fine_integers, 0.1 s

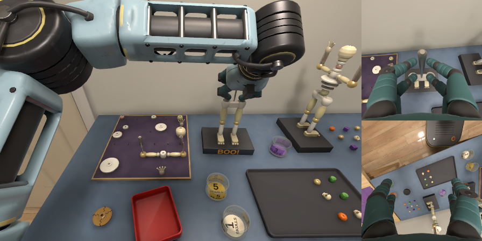R 380 -282 298, 0 0 -100, 0 100 0, 112, tips 19 -66 131, 19 66 131, -19 66 131, -19 -66 131. L 574 33 187, 67 18 -72, 25 -97 0, 17, tips 19 16 131, 19 -17 131, -19 -17 131, -19 18 131. Base. Head 20 37. Camera 134 28 403, 75 27 -61, 34 -94 0
38039,-28154,29824,-1,-31401,-24,11170,1858,-6587,13115,1857,6572,13120,-1857,6572,13120,-1857,-6572,13120,57364,3345,18706,-28041,-3578,-11307,1660,1857,1628,13119,1857,-1653,13102,-1857,-1696,13072,-1857,1751,13062,0,0,0,3460,6495

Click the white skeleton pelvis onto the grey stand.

38097,-28148,29784,-2,-31405,-10,11170,1858,-6583,13117,1857,6567,13123,-1857,6567,13123,-1857,-6567,13123,57467,3380,18642,-28039,-3579,-11292,1655,1857,1651,13126,1857,-1628,13129,-1857,-2144,13188,-1857,2197,13216,-1,-12,0,3451,6497
